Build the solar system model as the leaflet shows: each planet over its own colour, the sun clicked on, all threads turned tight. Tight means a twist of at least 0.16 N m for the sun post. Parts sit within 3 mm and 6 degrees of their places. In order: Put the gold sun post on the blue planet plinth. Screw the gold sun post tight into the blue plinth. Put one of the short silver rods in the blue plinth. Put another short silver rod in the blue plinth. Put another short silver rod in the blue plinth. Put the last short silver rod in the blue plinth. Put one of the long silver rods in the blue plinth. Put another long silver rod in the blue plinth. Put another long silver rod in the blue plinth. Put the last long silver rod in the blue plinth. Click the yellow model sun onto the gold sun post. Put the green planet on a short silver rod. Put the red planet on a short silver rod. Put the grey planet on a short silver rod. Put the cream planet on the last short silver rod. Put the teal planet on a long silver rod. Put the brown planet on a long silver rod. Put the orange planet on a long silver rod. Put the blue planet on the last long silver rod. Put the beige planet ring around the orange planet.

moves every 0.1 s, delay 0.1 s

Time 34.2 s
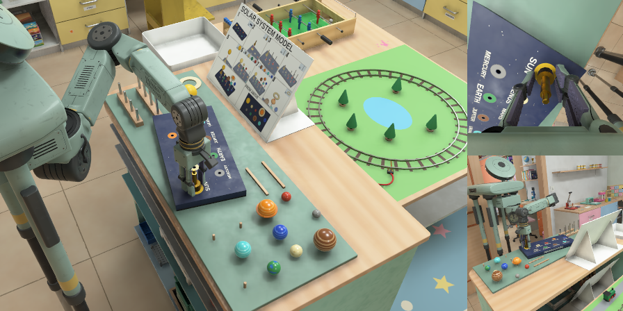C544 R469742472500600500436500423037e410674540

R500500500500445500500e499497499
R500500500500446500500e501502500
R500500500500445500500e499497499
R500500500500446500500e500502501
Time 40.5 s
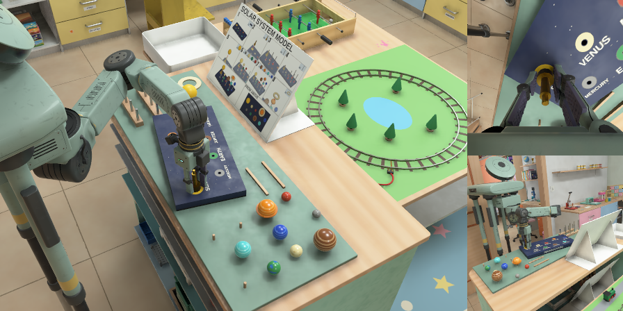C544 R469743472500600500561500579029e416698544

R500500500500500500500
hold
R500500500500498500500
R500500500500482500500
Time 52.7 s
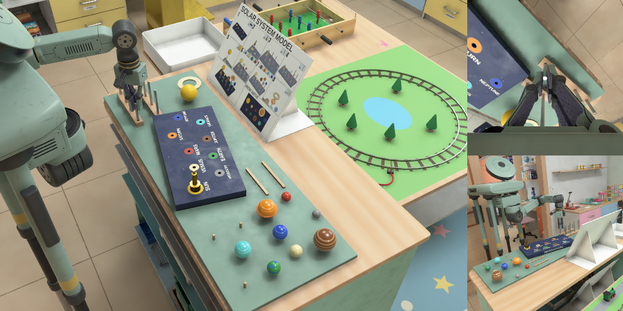C544 R419733552500600501406500534006e333682523

R516476481
R526486469
R533496461e522484510
R536501459
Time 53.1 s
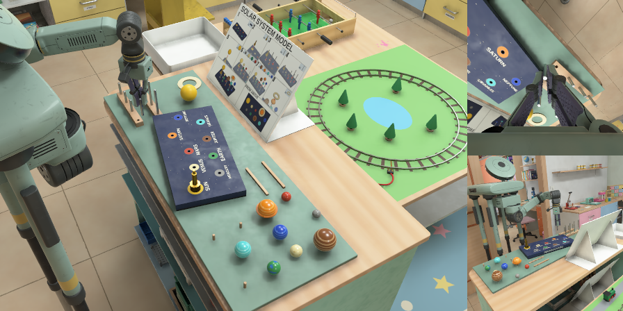C544 R427724543500600501406499533006e338676524

R537502457499500500500
R537502457
R537503457e539501522
R537503456e544503522
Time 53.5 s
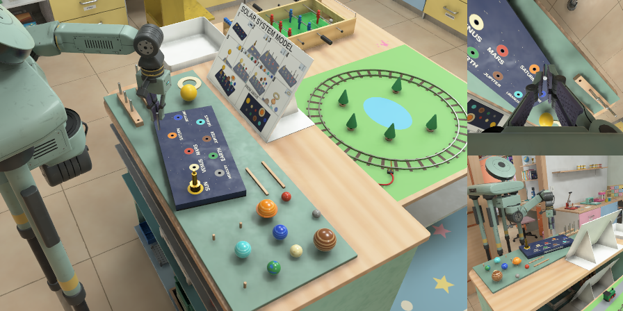C544 R442725525499600501406499533006e350670530

R537503458e547499518
R537503458e552503518
R537504457e556503515
R535506459e556506512
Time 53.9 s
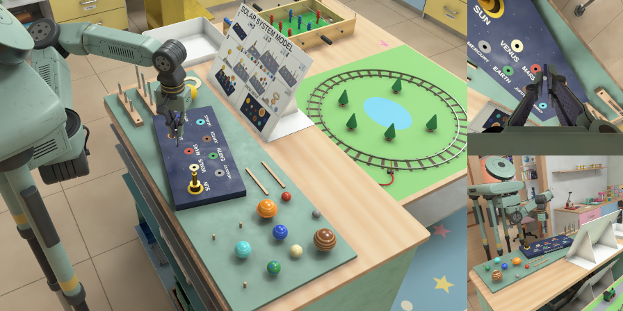C544 R459727505499600500406499533006e376670540

R528511467e547512510
R519514478e532514507
R509510489
hold
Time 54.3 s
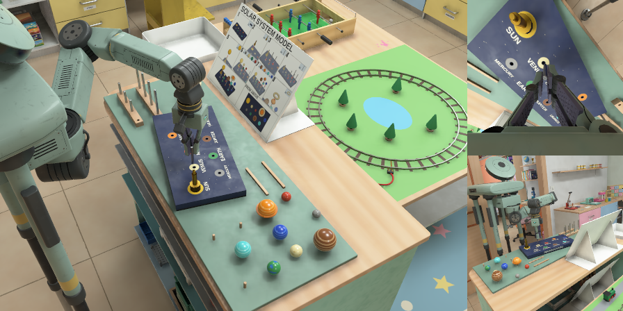C544 R468731495499600500406499533006e390674542

R500500500
hold
hold
hold
hold
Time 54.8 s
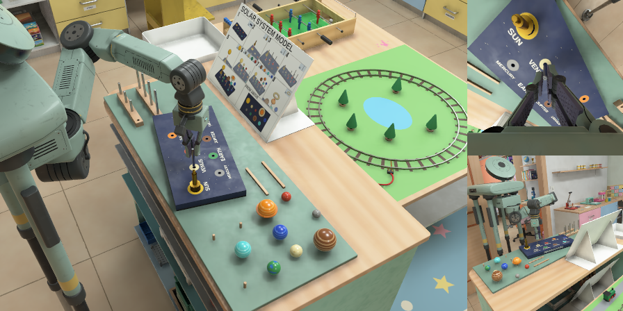C544 R468731494500600500406500533006e391674542

R500501501
R501502501
R501504501
R500505500
R500506500
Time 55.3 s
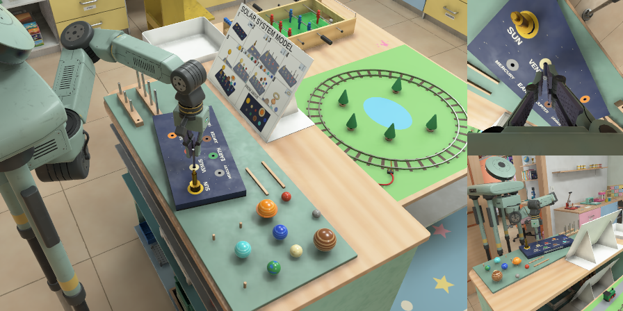C544 R468733495500600500406500533006e391675542

R500505500
R500505500
R500506500
R500506500
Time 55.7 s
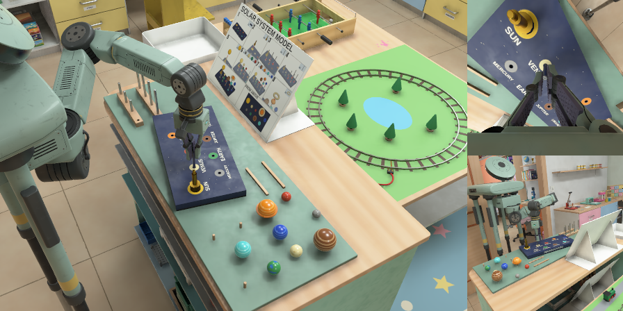C544 R468735495500600500406500533006e391675543

R500505500
R500505500
R500505500
R500505500
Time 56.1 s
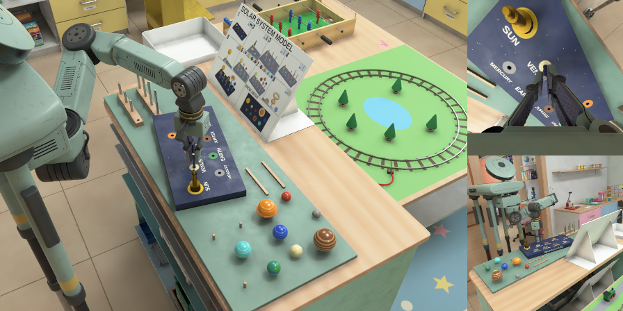C544 R468737495500600500406500533006e392677543

R500505500
hold
hold
R500500500
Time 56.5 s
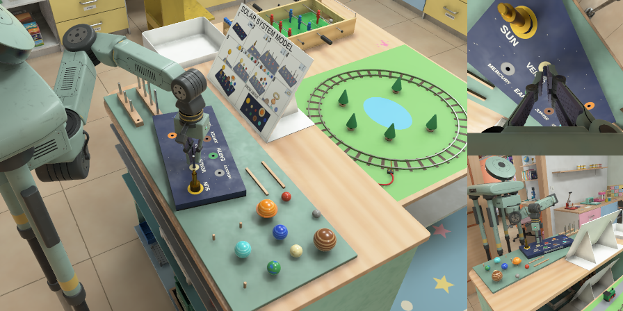C544 R468738495500600500406500533006e392677543

hold
R500501500500500500511
hold
R500500500
hold
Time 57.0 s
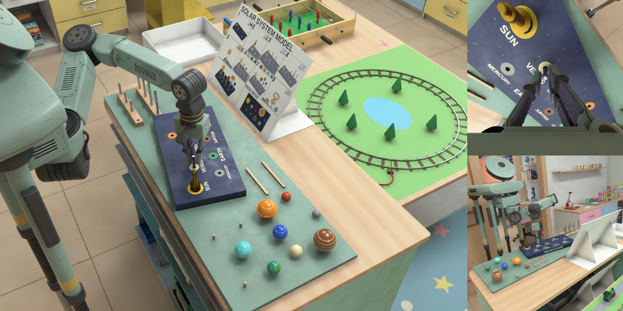C544 R468739495500600500406500533018e392677543

hold
hold
R500487500
R499474501
R496467505500499500503
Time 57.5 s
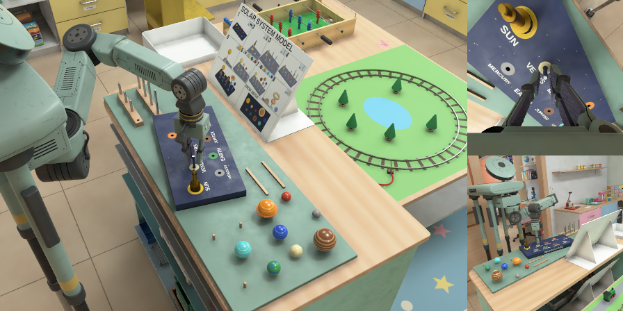C544 R468735495500600500406500533018e391675543

R490469513500496500500
R480478525500491500500
R471488535500487500500
R465497542499484501500
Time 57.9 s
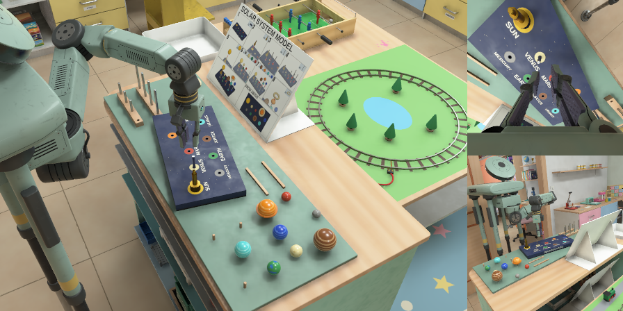C544 R462724502500600500403500525021e378674541

R464502543500484501500
R463504544500484501500
R463503543500484500500e452508485
R464503543501484500500
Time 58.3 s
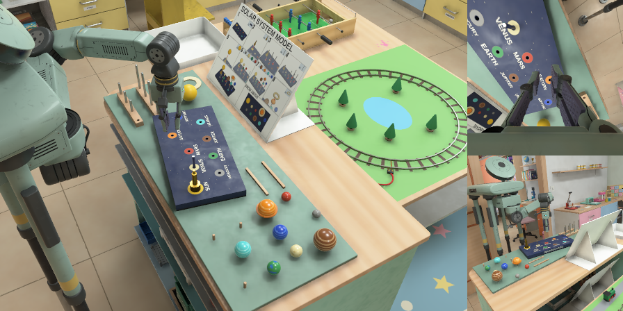C544 R449725518500600499400500505021e362678538

R464503544501484501500
R465504542500485501500
R464503544500484501500
R463503544501484500500e474503482
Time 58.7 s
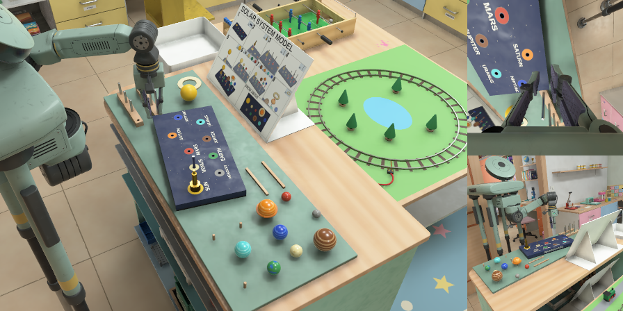C544 R434726535500600499401500483021e345681531

R463503544501484501500e475489478
R465504542501486501500e480487480
R466506541501487501500e485495486
R474511532501489500500
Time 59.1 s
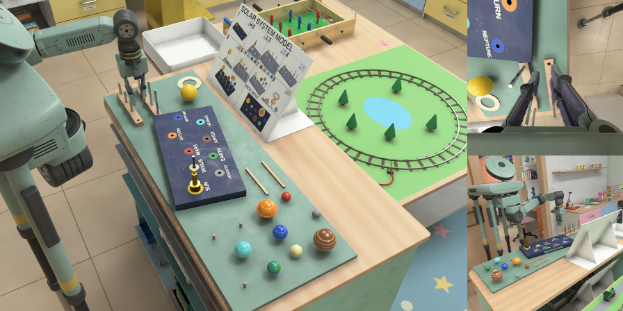C544 R417727556500600499409499459021e334680522

R482514522501490500500
R491510511
hold
hold
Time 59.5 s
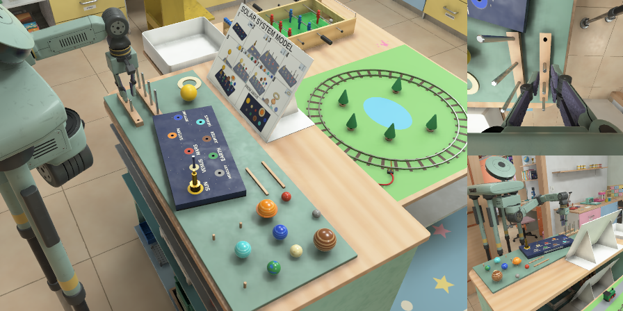C544 R410732564500600499414500450021e332682521

hold
R501500500500500500500
hold
hold
hold
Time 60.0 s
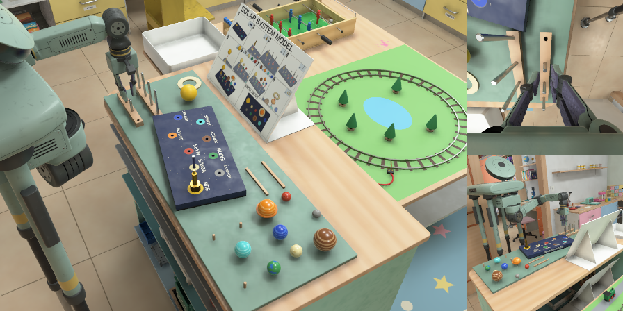C544 R411732564500600500414500450021e332682521

R500508500
R500516501
R500520501
R501518500
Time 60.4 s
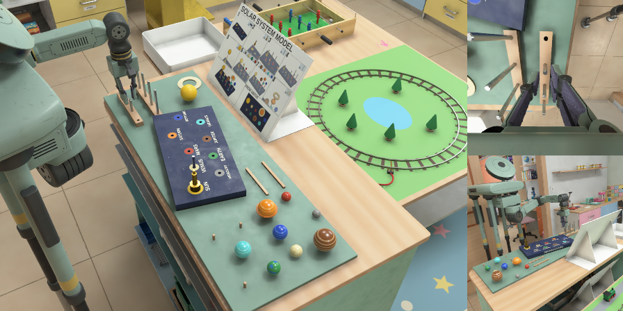C544 R411737564500600500414500450021e331684522

R500512499
R500504500
hold
R500499500500500500479
hold
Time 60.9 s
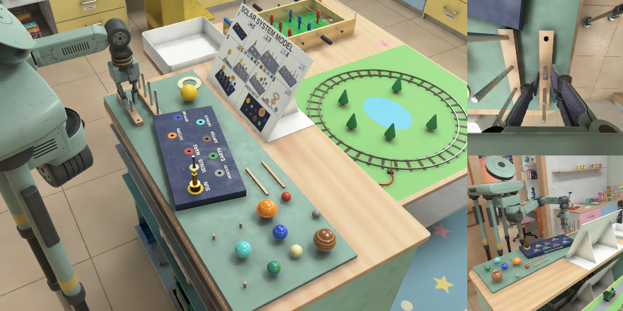C544 R411740564500600500414500450021e331686522

R500500500
hold
hold
hold
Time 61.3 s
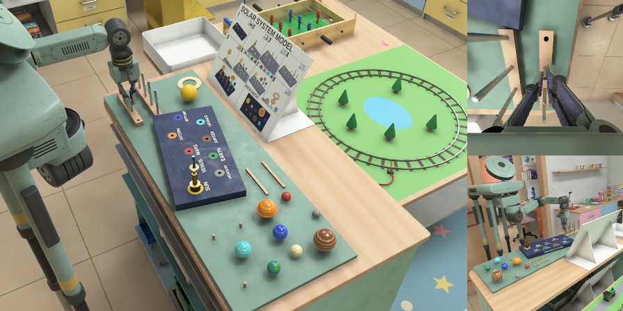C544 R411740564500600500414500450007e331686522

hold
hold
hold
hold
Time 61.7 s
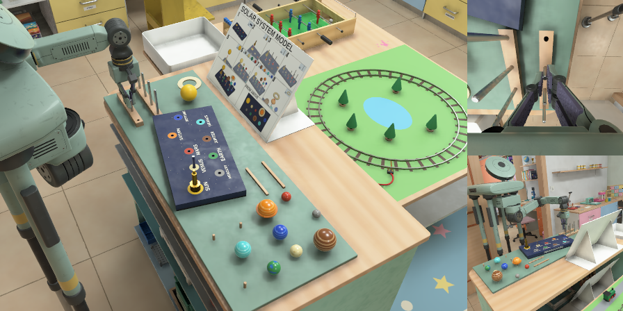C544 R411740564500600500414500450006e331686522

R500488500
R500475500
R502467498
R506468494
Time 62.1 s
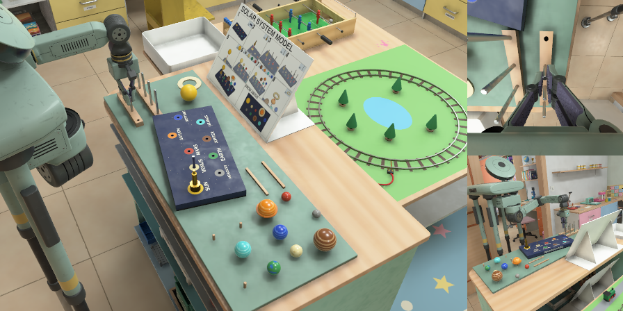C544 R411733564500600500414500450006e332682521

R517477484
R527485473
R534494465
R537500462
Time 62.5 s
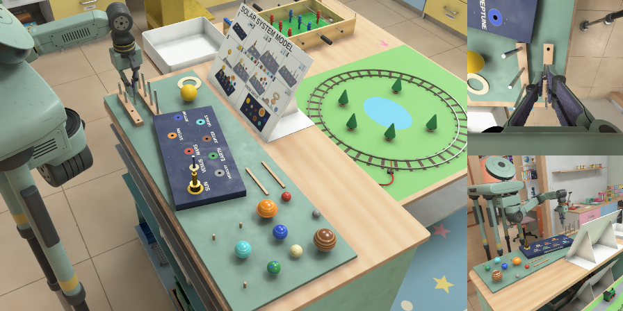C544 R419724556500600500414500450006e337676524

R539503461
R539503461
R538502461e528486512
R539503460e532489514
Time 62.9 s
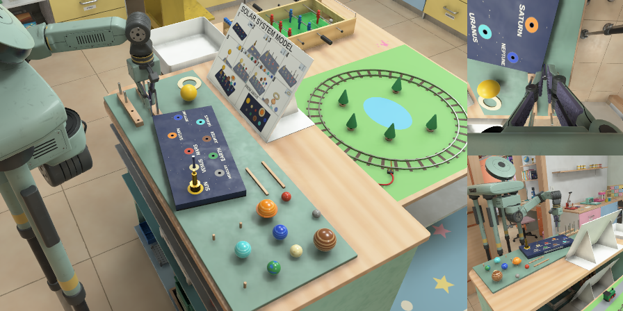C544 R433725542499600500414499450006e344673528

R538503461e536503520
R539503461e541507522
R539504462
R537506462e545500515
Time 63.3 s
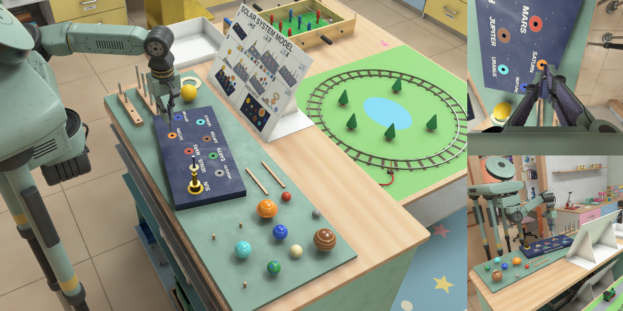C544 R451726523499600500414499450006e364671537

R529510470e538511515
R519514480e526514511
R509510491e512508505
Re504504502
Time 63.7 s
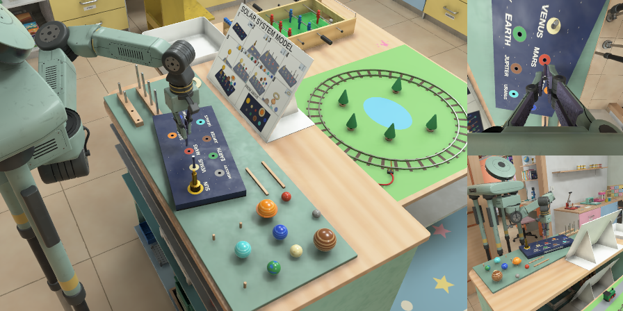C544 R461730513499600500414499450006e375674541

hold
R500500500
hold
R500500500
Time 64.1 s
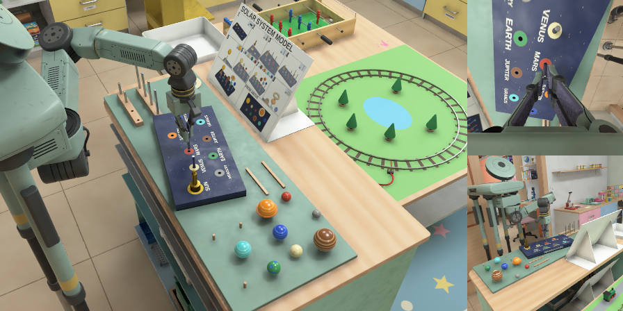C544 R462731512500600500414500450006e376675541

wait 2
R500501500
R499502500
R499503500
R500504500
R500505500
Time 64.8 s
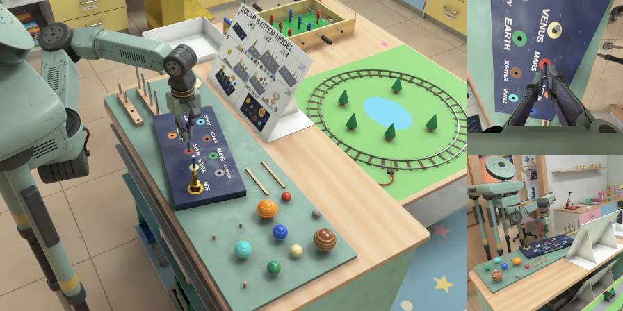C544 R461732512500600500414500450006e376675541

R500506500
R500505500
R500505500
R500505500
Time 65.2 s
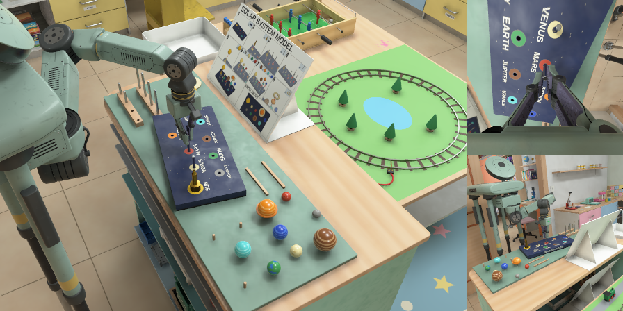C544 R462734512500600500414500450006e376676542

R500505500
R500505500
R500506500
R500506500
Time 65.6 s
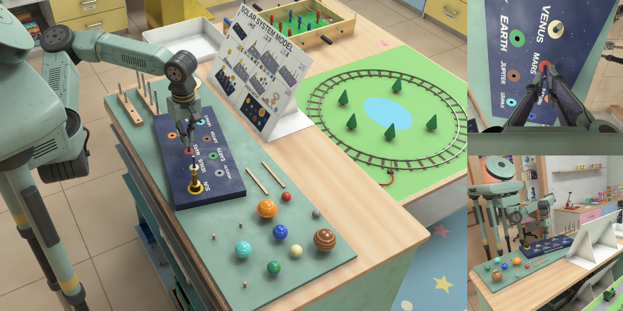C544 R462736512500600500414500450006e376677542

R500505500
R500503500
hold
hold
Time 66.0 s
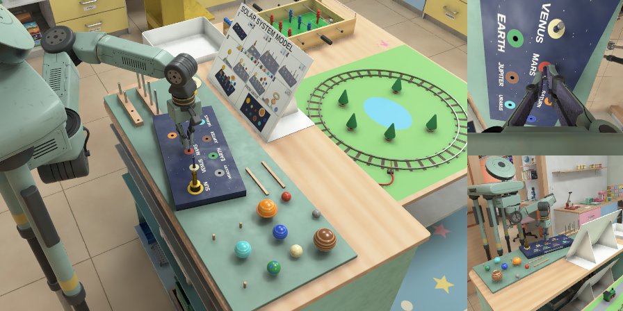C544 R462738512500600500414500450006e376678542

R500500500500499500511
hold
hold
hold
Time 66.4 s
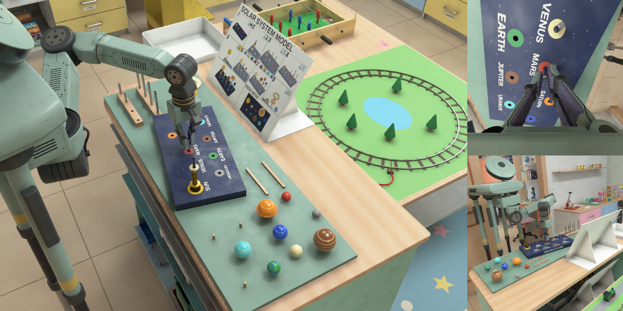C544 R462738512500600500414500449018e376678542

hold
hold
R500498500
R500488500
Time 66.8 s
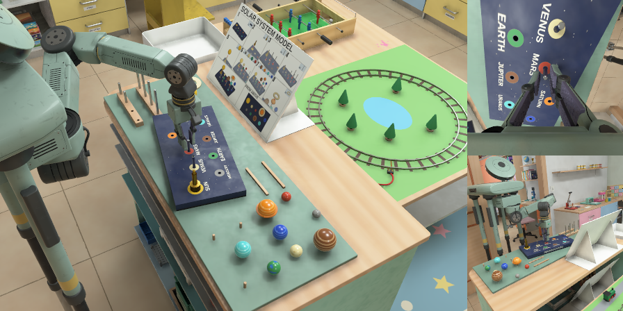C544 R462738512500600500414500449017e376678542

R499478501500500500503
R496473505
R490475510
R480481522500499500500
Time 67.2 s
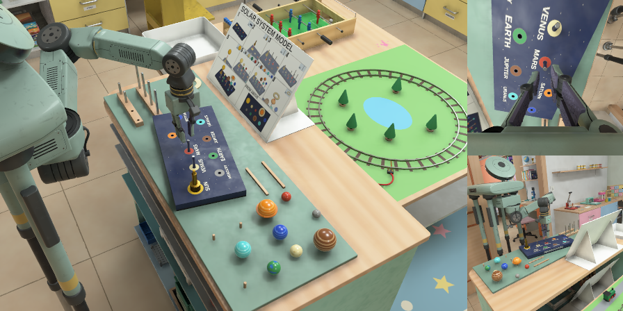C544 R460728514500600500414500449021e374674540

R470490533
R464498539500499500500
R464501540500499500500
R464502540500498501500
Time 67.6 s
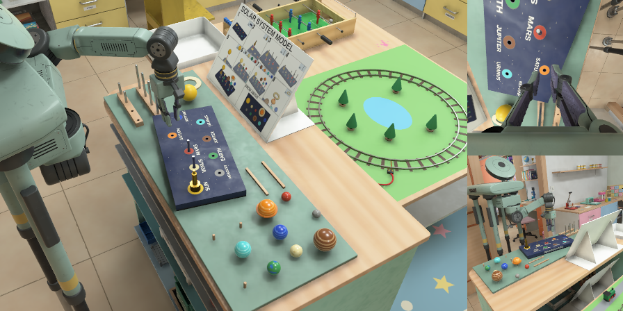C544 R448726527501600500415500448021e361677538

R464502540500498501500
R463502541e467506484
R463502541501498500500e470493479
R464501540e474491480
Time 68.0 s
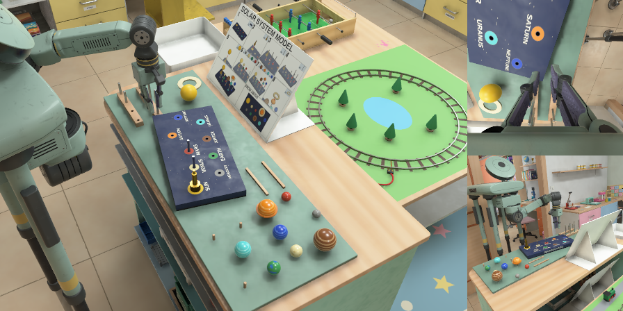C544 R433727544501600499416500446021e346682532

R464501539501498501500
R464502540
R464503541501498500500
R464504541
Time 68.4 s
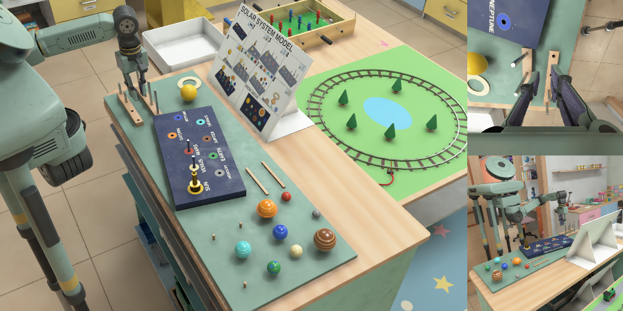C544 R418727560500600500417500444021e337681525

R465505537500499500500
R473509529500499501500
R482513521
R492510511
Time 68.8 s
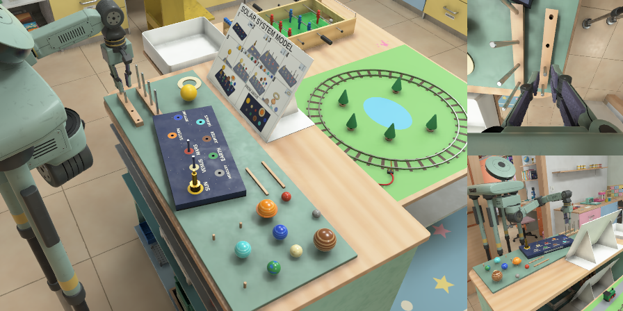C544 R405730574500600499418500442021e333685523

R498504503501499500500
hold
hold
hold
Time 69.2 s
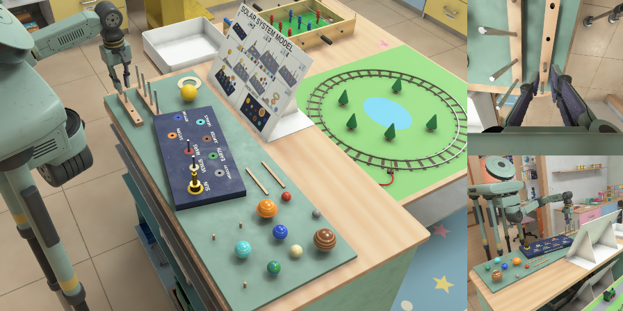C544 R404732576500600500419500442021e332687523

R500507500
R500515500
R500520500
R500517500
R500511500
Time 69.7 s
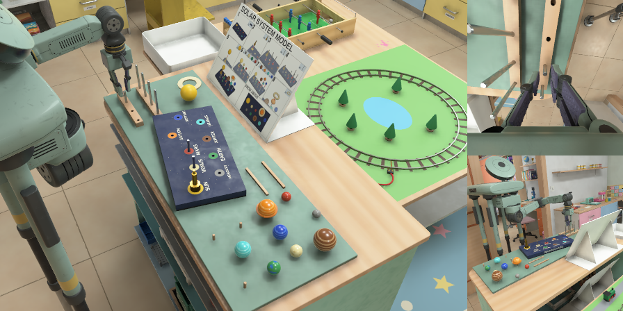C544 R404737576500600500419500442021e332689523

hold
hold
R500500500500500500479
hold
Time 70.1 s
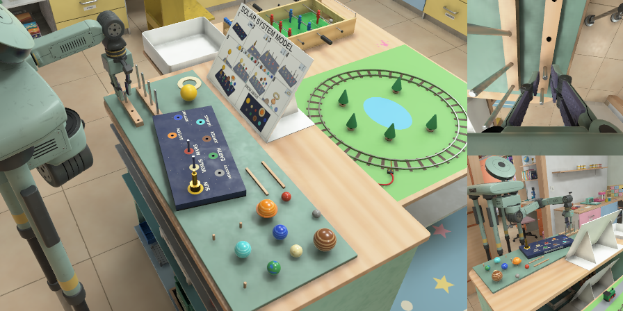C544 R404740576500600500419500442020e331690523

hold
hold
hold
hold
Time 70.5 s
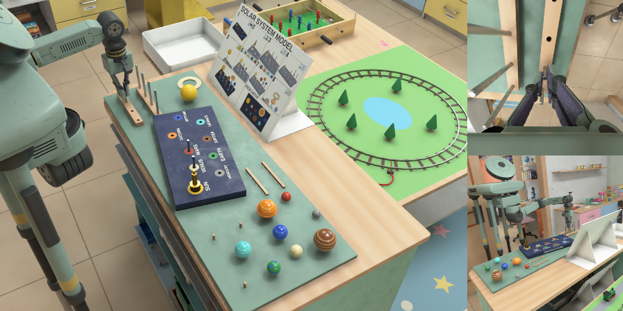C544 R404740576500600500419500442007e331690523

hold
hold
hold
hold
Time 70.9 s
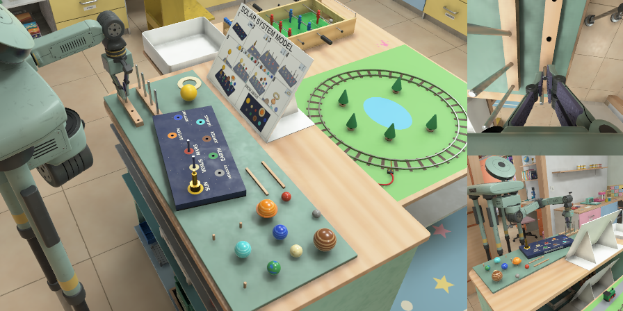C544 R404740576500600500419500442006e331690523

R500487500
R500474500
R502466498
R506468494e505473497
